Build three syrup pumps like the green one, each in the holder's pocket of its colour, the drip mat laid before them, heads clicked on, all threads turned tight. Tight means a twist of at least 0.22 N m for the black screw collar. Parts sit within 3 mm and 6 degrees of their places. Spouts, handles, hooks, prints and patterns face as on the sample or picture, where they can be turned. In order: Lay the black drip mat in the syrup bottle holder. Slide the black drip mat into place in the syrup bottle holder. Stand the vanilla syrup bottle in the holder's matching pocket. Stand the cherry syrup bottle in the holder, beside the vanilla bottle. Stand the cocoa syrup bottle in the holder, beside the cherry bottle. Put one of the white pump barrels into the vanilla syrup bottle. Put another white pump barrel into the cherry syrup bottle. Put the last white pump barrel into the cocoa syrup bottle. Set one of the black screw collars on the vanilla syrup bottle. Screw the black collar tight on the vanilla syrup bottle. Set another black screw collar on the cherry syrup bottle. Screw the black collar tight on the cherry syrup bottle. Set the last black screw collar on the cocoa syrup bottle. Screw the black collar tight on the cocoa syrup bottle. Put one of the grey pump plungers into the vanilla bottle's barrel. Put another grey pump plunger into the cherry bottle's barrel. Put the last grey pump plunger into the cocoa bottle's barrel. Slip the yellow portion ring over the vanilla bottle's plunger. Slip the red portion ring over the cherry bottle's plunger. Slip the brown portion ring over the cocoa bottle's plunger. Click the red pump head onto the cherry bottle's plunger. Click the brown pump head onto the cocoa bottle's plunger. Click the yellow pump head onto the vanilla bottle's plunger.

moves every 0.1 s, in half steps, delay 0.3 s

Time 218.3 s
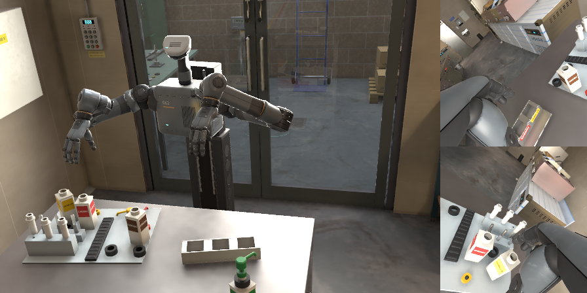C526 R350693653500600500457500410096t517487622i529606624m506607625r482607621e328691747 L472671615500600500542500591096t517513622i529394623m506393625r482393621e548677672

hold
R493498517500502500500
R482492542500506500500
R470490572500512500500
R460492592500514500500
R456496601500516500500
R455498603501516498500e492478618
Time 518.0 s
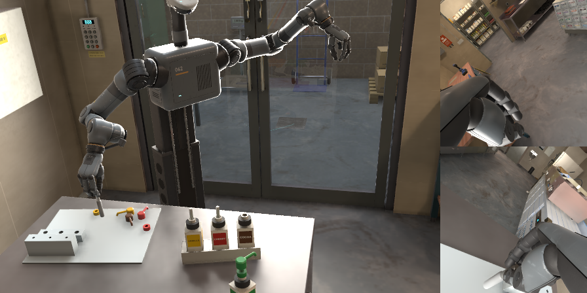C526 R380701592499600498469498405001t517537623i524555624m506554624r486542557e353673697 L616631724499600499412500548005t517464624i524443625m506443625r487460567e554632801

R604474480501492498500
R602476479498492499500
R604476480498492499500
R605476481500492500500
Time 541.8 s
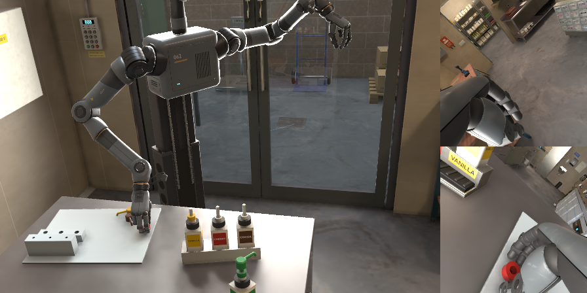C526 R411753611500600501492501400036t516519624i526571625m506571625r487541566e352659683 L616618724499600499412500548005t517464624i524443625m506443625r487460567e554619800

Ri499495500m500495500
Rt500504500i499495500m500495500
Rt500499500i499494500m500499500
Ri499493500
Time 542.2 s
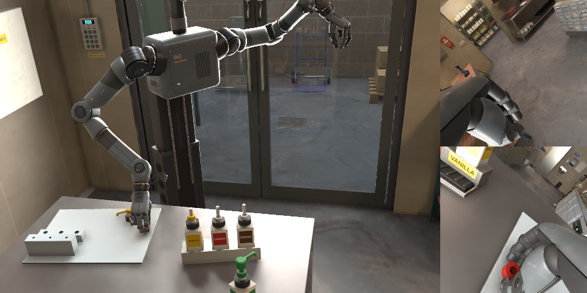C526 R411753611500600500492500400024t517526624i525566625m506566625r487541566e352659683 L616618724499600499412500548005t517464624i524443625m506443625r487460567e554619801

Rt500504499i500498499m500497499
Rt501510498i500496498m500495498r500500498
Rt501514497i500495498m500494498r500500497
R499498502i500494498m500494498
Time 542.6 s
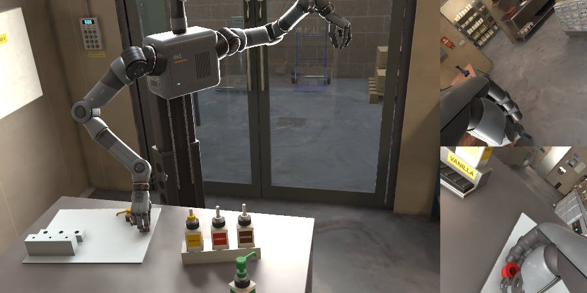C526 R411753611500600500492500400022t517525624i525563626m506564625r487541566e352659683 L616618724499600499412500548005t517464624i524443625m506443625r487460567e554619801

R500480500r500500497
R506460496i499494498m500493497r500500497
R524438484
R544428473r500500497e499492465
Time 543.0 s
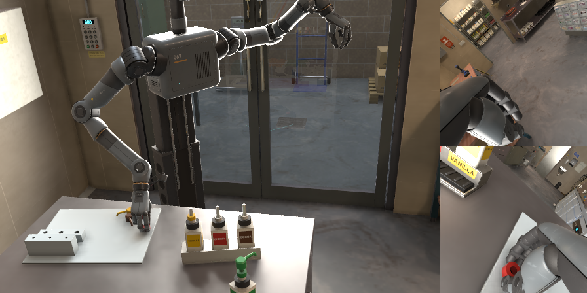C526 R411753611500600500492500400019t517527623i525563625m506564625r487541564e352659683 L616618724499600499412500548005t517464624i524443625m506443625r487460567e554619801

R559424462e509502452
R567430459e521512450
R570432456m500494498r500501498e530520448
R572434458e538524446
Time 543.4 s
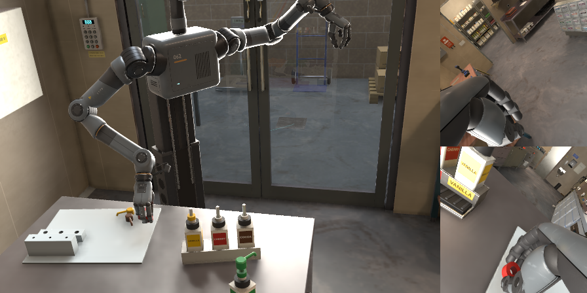C526 R417739607500600500492500400019t517527623i525562625m506563624r487541560e350657680 L616618724499600499412500548005t517464624i524443625m506443625r487460567e554619800

R574436457e545526443
R573440455r500501498e551524439
R576442453
R578444454
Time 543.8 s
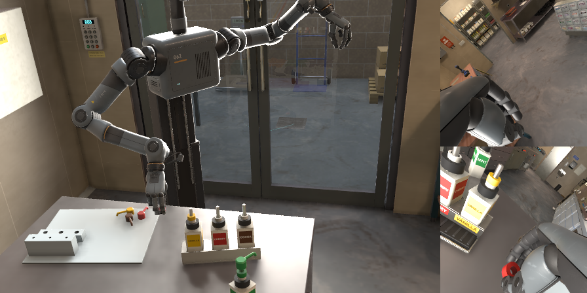C526 R432725597500600500492500400019t517527623i525562625m506563625r487542558e356660668 L616618724499600499412500548005t517464624i524443625m506443625r487460567e554619801

R578444452
R578446452
R578448452
R578452452e579496440
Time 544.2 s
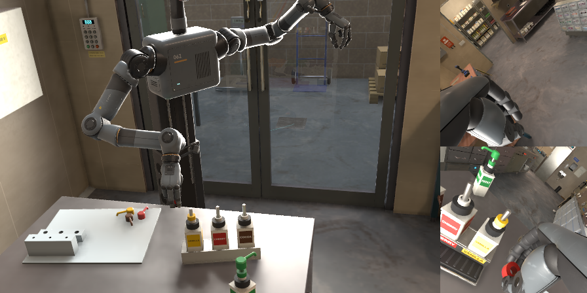C526 R449713587500600501492501400019t517527623i525562625m506563625r486542556e368666656 L616618724499600499412500548005t517464624i524443625m506443625r487460567e554619801

R581458451e581490441
R582462449
R576476453
R564490460
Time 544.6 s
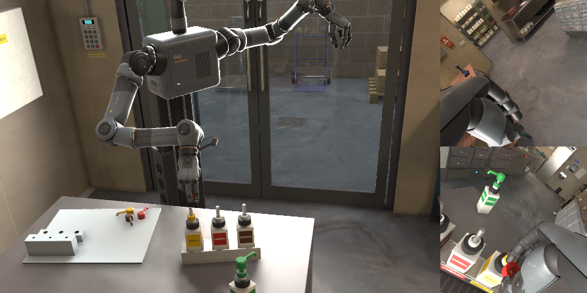C526 R466702577500600501492501400019t517527623i525562625m506563625r486542556e385667643 L616618724499600499412500548005t517464624i524443625m506443625r487460567e554619801

R541510474
R521518487
R506516496
hold
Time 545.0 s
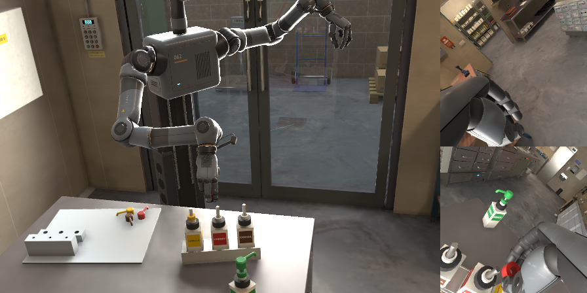C526 R481698567500600501492501400019t517527623i525562625m506563625r486542556e402665634 L617618724499600499412500548005t517464624i524443625m506443625r487460567e554619801

R497502501500500500500
hold
R500502500
R502510501498500504500
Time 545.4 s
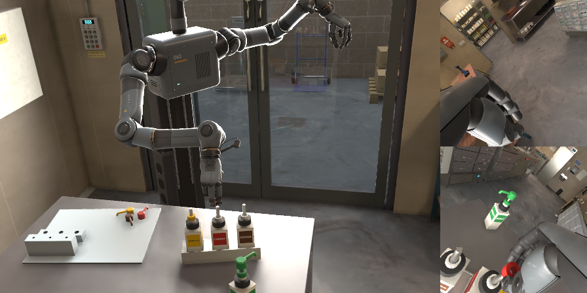C526 R483701566500600501492501400019t517527623i525562625m506563625r486542556e406665633 L616618724499600499412500548005t517464624i524443625m506443625r487460567e554619800

R502520501498500506500
R502520501
R500516500
R500520500
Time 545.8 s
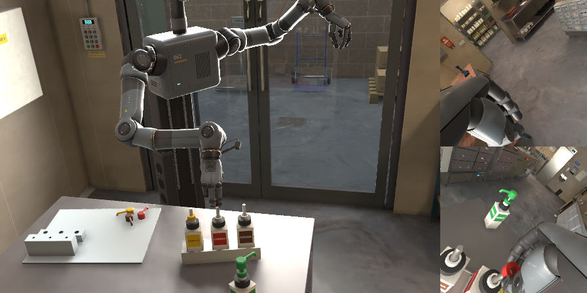C526 R483703567498600500492500400019t517527623i525562625m506563625r486542556e406665633 L616618724499600499412500548005t517464624i524443625m506443625r487460567e554619800

R500528500
R500534500
R498536499
R500530500e499500502
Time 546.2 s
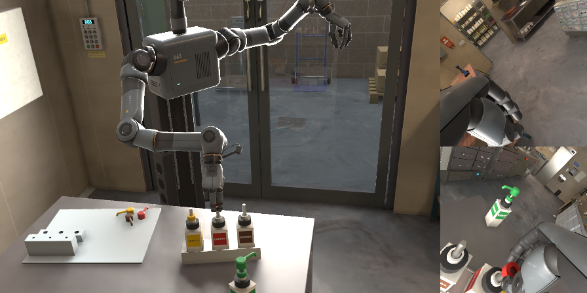C526 R483707567497600500492500400019t517527623i525562625m506563625r486542556e407666634 L616618724499600499412500548005t517464624i524443625m506443625r487460567e554619800

R500522500
R500510500
hold
hold
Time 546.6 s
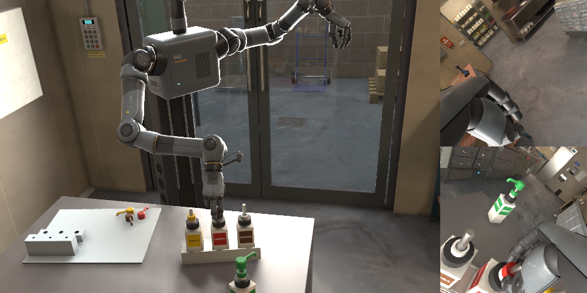C526 R483714567497600500492500400019t517527623i525562625m506563625r486542556e407667635 L616618724499600499412500548005t517464624i524443625m506443625r487460567e554619800

hold
Rt502509498i500496499m500495498
Rt501503500i500499500m500498500
Rt500499500i500501500m500501500
Rt500499500i500501500
Rt500498500i500502500m500502500
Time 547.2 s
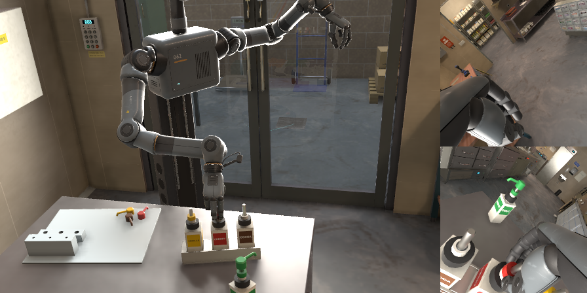C526 R483715567497600499492499400019t517527623i525562625m506563625r486542556e407667635 L616618724499600499412500548005t517464624i524443625m506443625r487460567e554619801

Rt500498500i500503500m500503500
Rt500494500i501507500m500507500r500499502
Rt500493500i501509500m500508500r500499505
Rt500496500r500500506
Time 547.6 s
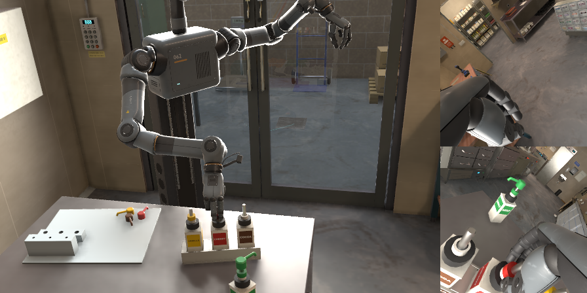C526 R483715567497600500492499400023t517525624i525564625m506565625r486542556e407667635 L616618724499600499412500548005t517464624i524443625m506443625r487460567e554619801

Rr500499505
Rr500499505
Ri500501500r500499504
hold
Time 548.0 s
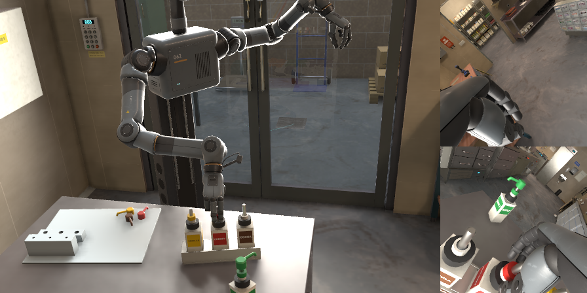C526 R483715567497600500492499400037t517519624i526573625m506573625r487542561e407667635 L616618724499600499412500548005t517464624i524443625m506443625r487460567e554619801

R498498499r500500502
R498492499
R500476500
R500456500
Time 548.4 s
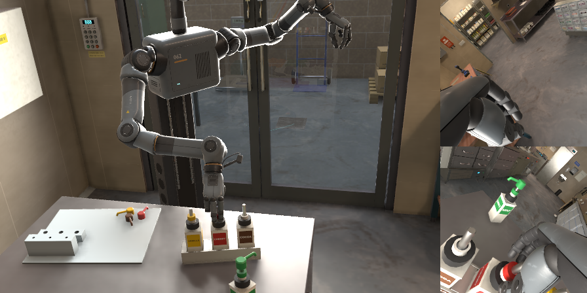C526 R483715567497600500492499400038t517519624i526574625m506574625r487540566e407667635 L616618724499600499412500548005t517464624i524443625m506443625r487460567e554619801

R500444500
R500444500
R500454500
R500468500
